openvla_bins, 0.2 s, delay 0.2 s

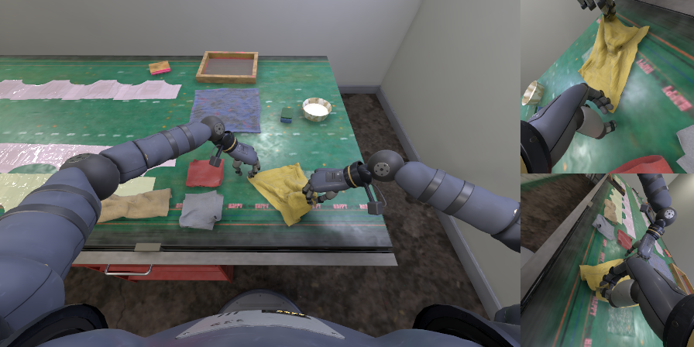R 164 81 642, -8 56 83, -98 -22 5, 0, tips 17 43 123, 23 56 125, 6 54 124, -10 43 56, -22 41 51. L -55 -1 773, -10 57 81, -99 -6 -8, 20, tips 15 -30 125, 24 -65 125, 6 -64 125, -10 -40 66, -22 -39 60. Base. Head 0 55. Camera 1500, 0 -57 -82

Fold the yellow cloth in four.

135 126 130 128 130 131 1 128 128 128 128 128 128 128 128 128 128 128 128 128 128 128 128 128 128 128 128 128 51 128 128 128 128 128 128 128 128 128 128 128 128 128 128 128 128 128 128 128 128
